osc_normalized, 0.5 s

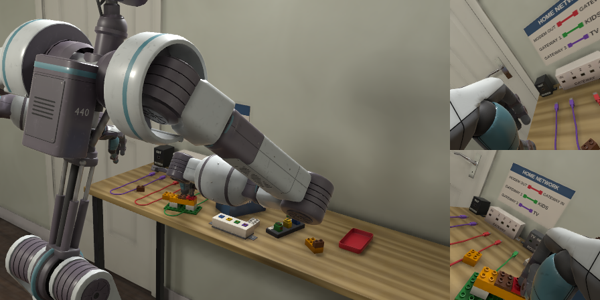R 543 112 850, 31 19 -93, 91 22 34, 0, tips 29 54 100, 26 61 154, 8 54 93. L 505 454 926, 30 15 -94, -85 -41 -33, 30, tips 21 -33 153, 30 -83 155, 6 -83 155. Base. Camera -745 -894 1547, 79 53 -31, 57 -82 5

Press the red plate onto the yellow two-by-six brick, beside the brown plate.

[0.001, -0.001, 0.071, 0.000, 0.000, 0.000, 1.00, 0.000, 0.000, 0.000, -0.003, -0.007, -0.005, 0.000, 0.000, 0.000, 0.000, 0.000, 0.000, 0.000, 0.000, 0.000, 0.50, 0.000, 0.000, 0.000, 0.000, 0.000, 0.000, 0.000, 0.000, 0.000, 0.000, 0.000, 0.000]
